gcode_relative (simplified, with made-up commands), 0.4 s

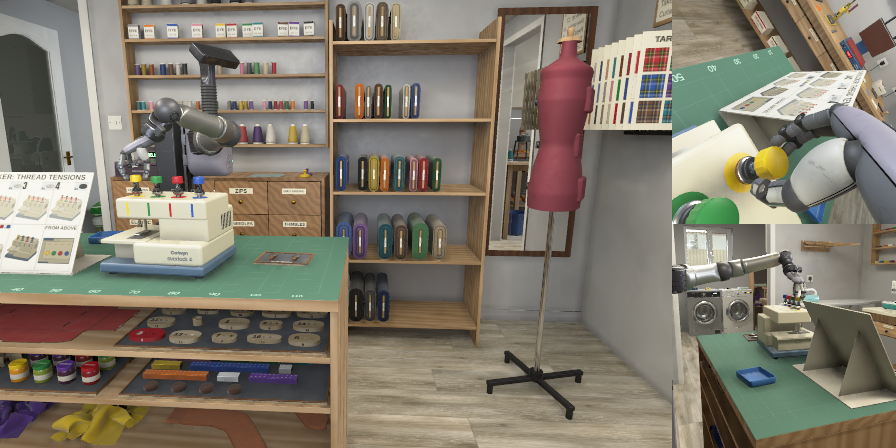R 75 -686 262, 0 0 -100, -99 -17 0, 33, tips 13 16 104, 20 62 106, 6 62 105, -8 34 55. Base. Camera 722 -1871 388, -7 98 -21, 100 8 0

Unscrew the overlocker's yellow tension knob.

G91 G1 X-0.3 Y0.2 Z0.0 A0.2 B-0.2 C-11.4 S19.2
M100 (thumb) 0.2 4.7 0.0
M100 (index) 0.0 -3.7 0.0
M100 (middle) 0.0 -4.5 0.0
